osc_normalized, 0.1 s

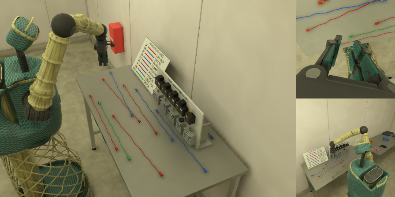R 535 112 327, 0 1 -100, -47 -88 0, 29. Base. Camera 179 -1624 1368, 29 73 -61, 93 -37 0

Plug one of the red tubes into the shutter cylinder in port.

[0.053, -0.125, -0.117, -0.001, -0.003, -0.115, 0.49, 0.000, 0.000, 0.000]
